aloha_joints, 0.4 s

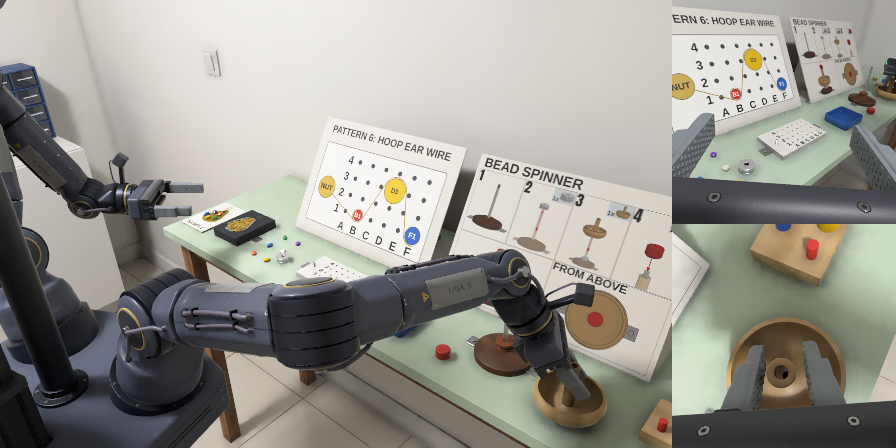R joints 101 50 77 78 -97 57 -119, 320 -777 59, 15 -56 -82, -96 -26 0, 30. L joints -3 16 -7 142 110 62 13, 380 30 201, 50 -86 -7, -87 -50 2, 110. Torso joints 459. Camera -409 -814 696, 75 46 -46, 49 -87 -7
[-0.054, 0.286, -0.118, 2.487, 1.917, 1.074, 0.223, 1.00, 1.762, 0.877, 1.338, 1.362, -1.698, 0.997, -2.085, 0.27, 0.459]

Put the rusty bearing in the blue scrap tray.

[-0.054, 0.285, -0.119, 2.487, 1.916, 1.074, 0.224, 1.00, 1.761, 0.877, 1.339, 1.360, -1.698, 0.997, -2.086, 0.46, 0.459]
